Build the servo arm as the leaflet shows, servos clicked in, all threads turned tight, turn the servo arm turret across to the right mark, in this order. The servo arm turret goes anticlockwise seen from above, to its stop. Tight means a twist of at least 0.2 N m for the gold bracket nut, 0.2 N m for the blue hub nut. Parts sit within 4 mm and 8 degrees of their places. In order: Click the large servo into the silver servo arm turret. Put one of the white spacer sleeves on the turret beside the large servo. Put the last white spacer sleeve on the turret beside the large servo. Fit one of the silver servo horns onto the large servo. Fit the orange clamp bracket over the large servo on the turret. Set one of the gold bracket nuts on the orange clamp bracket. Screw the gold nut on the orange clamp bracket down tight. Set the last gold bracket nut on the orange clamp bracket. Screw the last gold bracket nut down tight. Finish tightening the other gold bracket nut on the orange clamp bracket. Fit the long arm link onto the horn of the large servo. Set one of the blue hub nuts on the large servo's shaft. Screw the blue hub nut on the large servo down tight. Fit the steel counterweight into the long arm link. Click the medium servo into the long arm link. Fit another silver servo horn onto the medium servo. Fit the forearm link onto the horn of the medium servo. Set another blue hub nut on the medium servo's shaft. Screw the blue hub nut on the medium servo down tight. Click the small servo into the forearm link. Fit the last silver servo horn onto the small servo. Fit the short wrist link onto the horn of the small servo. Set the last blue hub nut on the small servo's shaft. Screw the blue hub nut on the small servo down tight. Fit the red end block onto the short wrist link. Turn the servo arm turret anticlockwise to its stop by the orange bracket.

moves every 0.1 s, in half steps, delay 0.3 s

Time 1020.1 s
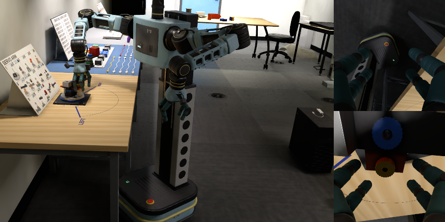C522 R395646692508600498522501597074t519451630i519542631m481538631r481462631e389566766 L513634573495599516405500470054t519535631i519465631m481465631r481535631e577555604

R501470503
R501444503
R502416501
R504394500
R512380500e510464507
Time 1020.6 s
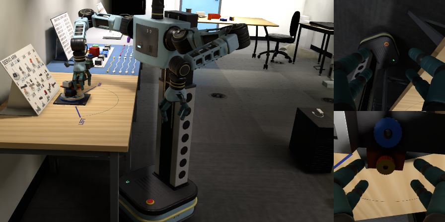C522 R395644692508600498523501597069t519457631i519543631m481542631r481458631e389566766 L513634573495599516405500470054t519535631i519465631m481465631r481535631e577555604

R524374497
R538374493
R546378491
R550386491
R548402492
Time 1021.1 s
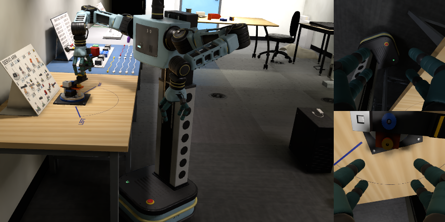C522 R397622692507600497523501597069t519457631i519543631m481542631r481457631e391560769 L513634573495599516405500470054t519535631i519465631m481465631r481535631e576555604

R540422494
R527446496
R516470500
hold
hold
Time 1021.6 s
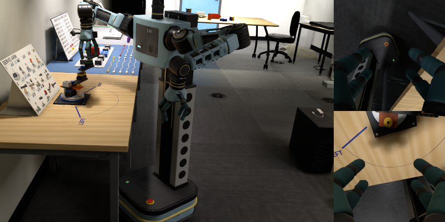C522 R406601690507600497523501597069t519457631i519543631m481542631r481457631e391553767 L513634573495599516405500470054t519535631i519465631m481465631r481535631e576555604

hold
hold
hold
hold
hold
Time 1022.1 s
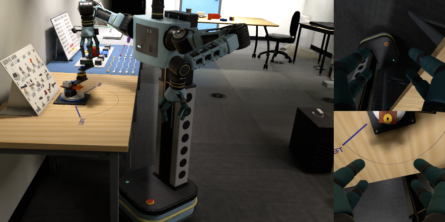C522 R408599689508600498523501597069t519457631i519543631m481542631r481457631e391551766 L513634573495599516405500470054t519535631i519465631m481465631r481535631e576555604

hold
hold
hold
hold
hold
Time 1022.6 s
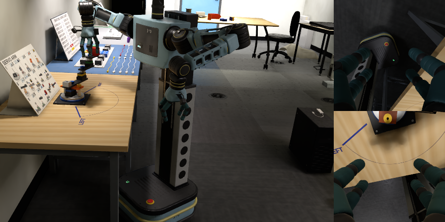C522 R408599689508600498523501597069t519457631i519543631m481542631r481457631e391551766 L513634573495599516405500470054t519535631i519465631m481465631r481535631e576554604

done
